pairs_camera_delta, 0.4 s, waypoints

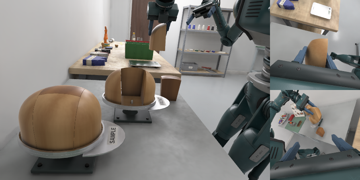R 328 -369 941, -52 72 -46, -63 3 77, 110. L 95 -243 768, -8 56 83, 100 3 8, 54. Base. Camera 326, 7 -94 -34

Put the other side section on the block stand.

R: position x=+0 y=+0 z=+0 | L: position x=-24 y=-7 z=-74 rotation rx=+1.7 ry=-23.8 rz=-9.1 grip=-10 | base forward=+0 left=+0 turn_left=+0.0
